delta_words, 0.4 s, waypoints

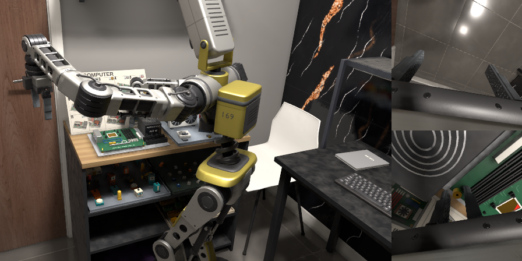R -263 752 1680, -11 99 1, -6 0 -100, 25. L -464 466 1108, 0 100 0, 61 0 -79, 110. Base. Camera 798, 3 41 91, 100 -7 0

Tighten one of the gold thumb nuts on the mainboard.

R left 1 up 1 tipright 2 close 2 L right 0 B500500500
